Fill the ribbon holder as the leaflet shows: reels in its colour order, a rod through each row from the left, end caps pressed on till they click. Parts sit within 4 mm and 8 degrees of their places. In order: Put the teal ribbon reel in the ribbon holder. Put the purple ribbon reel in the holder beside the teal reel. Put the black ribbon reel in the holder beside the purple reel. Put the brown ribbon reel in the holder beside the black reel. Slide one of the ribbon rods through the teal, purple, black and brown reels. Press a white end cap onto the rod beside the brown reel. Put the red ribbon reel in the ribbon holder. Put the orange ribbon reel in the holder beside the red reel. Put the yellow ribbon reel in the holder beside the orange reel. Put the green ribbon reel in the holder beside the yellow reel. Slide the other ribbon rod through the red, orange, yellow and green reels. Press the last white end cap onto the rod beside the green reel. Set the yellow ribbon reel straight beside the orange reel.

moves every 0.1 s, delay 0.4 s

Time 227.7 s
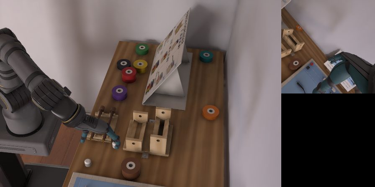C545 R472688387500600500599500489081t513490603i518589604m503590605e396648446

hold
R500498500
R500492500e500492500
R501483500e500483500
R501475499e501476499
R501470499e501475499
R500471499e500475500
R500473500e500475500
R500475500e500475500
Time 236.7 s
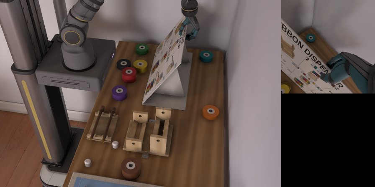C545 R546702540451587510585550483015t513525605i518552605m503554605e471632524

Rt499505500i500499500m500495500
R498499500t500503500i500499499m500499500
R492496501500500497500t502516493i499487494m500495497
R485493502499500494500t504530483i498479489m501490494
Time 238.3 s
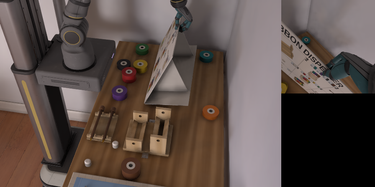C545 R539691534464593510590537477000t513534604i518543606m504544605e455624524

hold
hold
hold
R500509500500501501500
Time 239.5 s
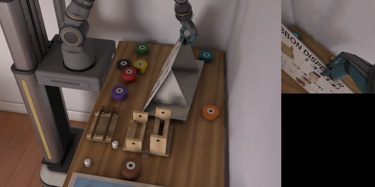C545 R543698522463592514586540468000t513534604i518543606m504544605e461626521

hold
R500500499
hold
hold
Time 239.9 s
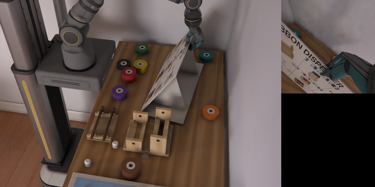C545 R549702520454587518581549469000t513534604i518543606m504544605e471632519

Rt503522490i499485493m500493497
Rt500501500i500500501m500499500
Rt500499500i500501500m500501500
Rt500499500i501501500m500502500
Rt500499499i500502499m500502499
Rt500498499i500502499m500503499
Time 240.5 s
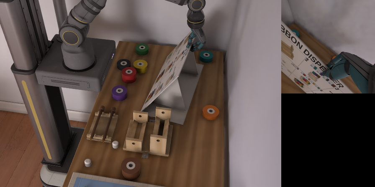C545 R550702519453586518581550469000t513534604i517543606m504544605e473634519

Rt500492499i500510499m500508500
Rt500488500i500514500m500512501
Rt500490501i500511501
Ri500505500m499505500
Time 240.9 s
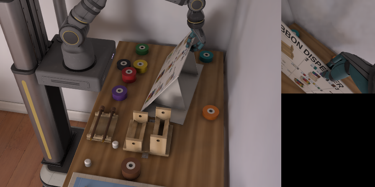C545 R550702519453586518581550469002t513531604i517546605m504546605e473634519

Rt500498500
hold
hold
hold
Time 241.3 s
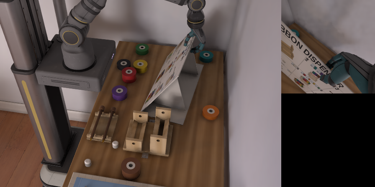C545 R550702519453586518581550469025t512521604i517558606m504558605e473634519

R504493498
R511479495
R518470499498498499500
R522470509496493496500
R522477523493488493500
R519484532491484491500
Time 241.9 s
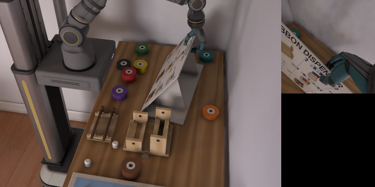C545 R551701519453586518581550469026t512520604i517558605m503558605e473634519

R517488536489483490500
R516491536489483489500
R514493529491486491500
R508496516
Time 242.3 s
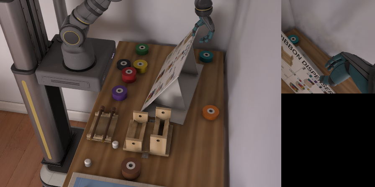C545 R559691523457590508586544475026t512520604i517558605m503558605e477637520

R503498505499497498500
hold
hold
R505497512496494496500t500497500i500504500m500504500
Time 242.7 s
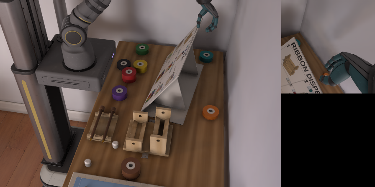C545 R565688535468594489594531488026t512520604i517558605m503558605e477637527

R511494525492487493500t500491500i500509500m500510500
R515492535490483490500t500486500i500514500m500514500
R516492536489482490500t500483500i500517500m500517500
R516492536489483489500t500482500i500518500m500517500
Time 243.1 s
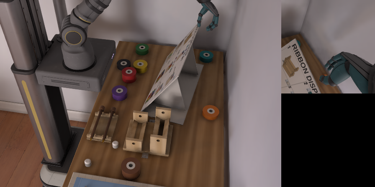C545 R565688535469594488595530489026t512520604i517559605m503558605e477637527

R516492536489483489500t500484499i500513500m500516500
R516493536490483489500i500508500
R516493535490482490500i500504499
R516493535490482490500
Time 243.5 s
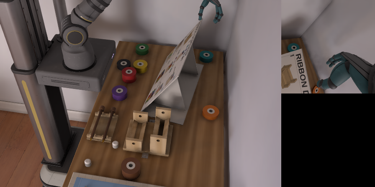C545 R571685547485594471598518507059t512504604i517576605m503575605e478638533

R516494534490483490500
R516501533490484490500
R516512529491486491500
R515528520495490494500
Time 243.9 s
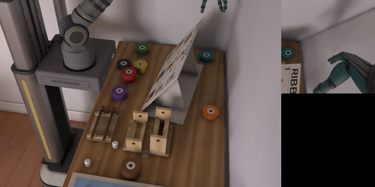C545 R578683560505590457596507527081t512491603i517586605m503588605e479641539

R513542510498495497500
R511550502
R507553501
R501552501
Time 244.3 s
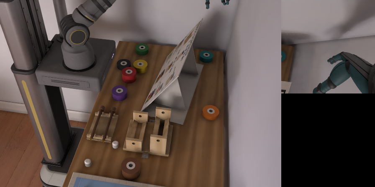C545 R584684572524583449590501544081t512491603i517584606m503588605e481646545

R494552503
R490551503
R489551505
R490552505
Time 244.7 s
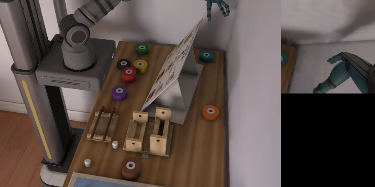C545 R588702574527582449588500547081t512491603i517584606m503588605e484652548

R492552506e504520513
R494554505e506525512
R497554505
R500548504
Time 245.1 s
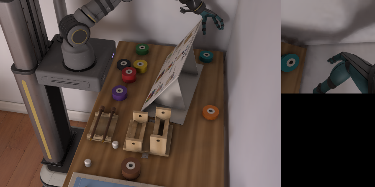C545 R585722576527582449588500547081t512491603i517584606m503588605e484655552

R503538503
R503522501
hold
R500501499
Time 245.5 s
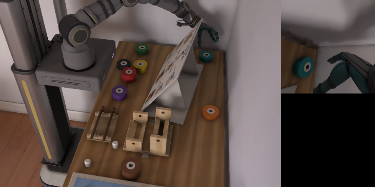C545 R583742578527582449588500547081t512491603i517584606m503588605e486664556

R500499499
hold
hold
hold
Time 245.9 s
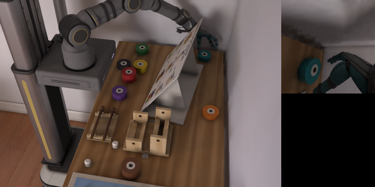C545 R584750579527582449588500547081t512491603i517584606m503588605e487672558

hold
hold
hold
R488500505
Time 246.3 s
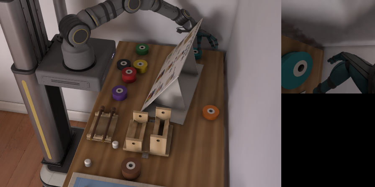C545 R584750579527582449588500547081t512491603i517584606m503588605e487672558

R476502510
R465504515
R463507516500501500500
R466512514
R473517511
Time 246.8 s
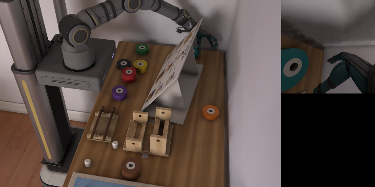C545 R583750579527582449588500547081t512491603i517584606m503588605e487671559

R484521506
R493521503
R498515500
hold
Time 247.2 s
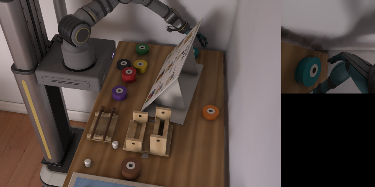C545 R570753585527582450589500546081t512491603i517584606m503588605e479666567

hold
hold
hold
Rt500507501i500501500m500497500
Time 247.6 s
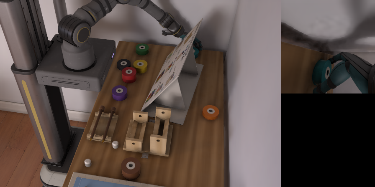C545 R566760587526582449589500546081t512491603i517584606m503588605e477670570

Rt500512501i500495500m500492500
Rt500514501i500491500m500488500
Rt500505500i500491499m500488500
Rt500506500i500499500m500499500
Rt501526499i500489502m500496500
Rt503543493i499478501m500491500
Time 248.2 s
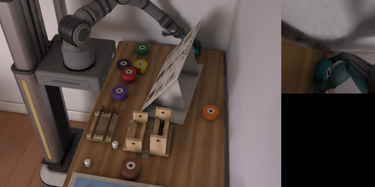C545 R566760587526582449589500546074t512497604i517583606m503585605e477670570

Rt503545490i499470499m501485499
R500497499t503544488i499468498m501482498
R500484499i499468497
R499467499502500500500
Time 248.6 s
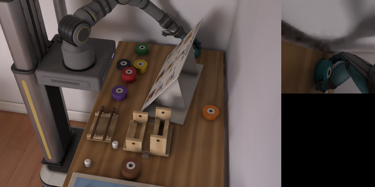C545 R566760587526582449589500546065t513503604i518580606m503580605e477670570

R497450499504501500500t504544488
R494441498507503501500
R493437498509503502500t503540490i499474498m501485498
R492436498510503502500t503533494i499479500m501488499
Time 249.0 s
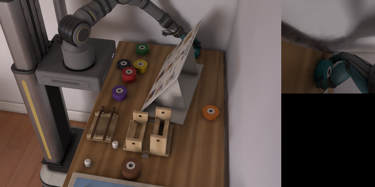C545 R566759587526582449589500546062t512505605i518579606m503580605e477669570

R492435499510503502500t502528496i499482500m500490499
R492435498509504502500t502524497i499485500m500491499
R491435496510504502500t501522498i499487501m500492500
R490437492511504502500t502528496i499480500m501489499
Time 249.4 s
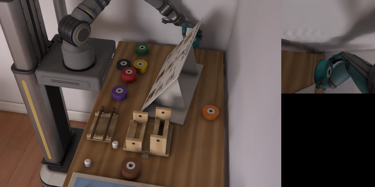C545 R564739587525586455590497544062t512504605i518579606m503579605e473653564

R486440483513504502500t503541490i499472498m501484498
R483447472514505502500t503544488i499469497m501483498
R478460458515505503500t503546487i499467496m501481498
R476474448515505503500
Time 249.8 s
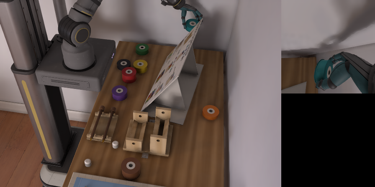C545 R561716587521591465592494540063t513504605i518580606m503580605e468639553

R475487441514505503500t503545487i499468496
R475496439514505503500t503540490i499473498m501484498
R475501439513505503500t502533494i499479499m501487499
R476502438513505502500t501525497i499484500m501490499
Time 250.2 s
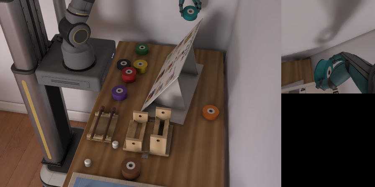C545 R555697579518596481594489533062t513504605i518579606m503579605e458627540

R476503438513505502500t501521498i500487500m501492499
R476503437513504502500t501519499i500488501m501492500
R476503438513504503500t501523498i499485500m500491500
R476503439513504502500t502533495i499479499m500488499
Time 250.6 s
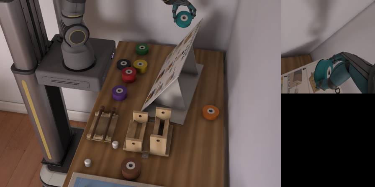C545 R545694558514599497596487525062t513504605i518578606m503578605e445621527

R476503440513504502500t503546488i499469497m500483498
R476503440513504502500t504548487m501482498
R476503439513504502500t504548486i499468496
R476504439513504503500
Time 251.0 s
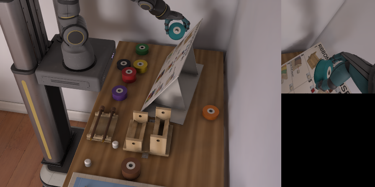C545 R536695535512598513597486518063t513503604i518578606m504579605e434620521

R476504439513504503500
R476504439512504503500t504541490i498473497m500484498
R476504439513504502500t503534494i498479499m500487499
R477506439513505502500t502526497i498484500m500490499
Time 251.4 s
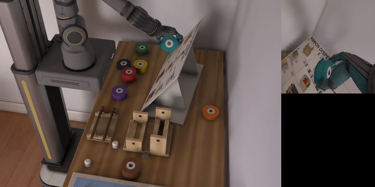C545 R527696514511595529598486510062t512504604i519578606m503578605e431620518

R481511440515505503500t501519499i499489501m501492500
R486518441516505503500t501515500i499491501m501494500
R495529445519506503500t501516499i499490500
R504539452520507503500t502528497i499482500m501489499
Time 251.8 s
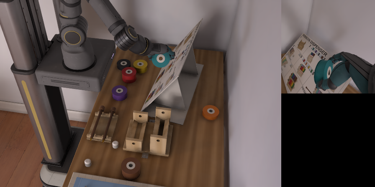C545 R518697492510589544599488503062t513504604i518578606m503578605e441621517

R514547462520507503500t503543490i499472497m501484498
R520550471519506503500t504548486i499468496m501481497
R521545480516506502500i499468496
R518535488513505502500e513538476
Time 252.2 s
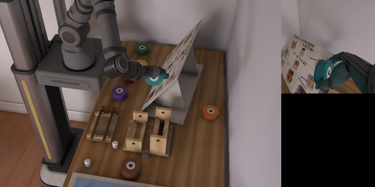C545 R512703471511579560599491494064t513502604i517578606m503579605e464630506

R512520495
Rt503542490i499472498m501484498
Rt501534494i499478499m501487499
Rt501526497i499483500m501490499
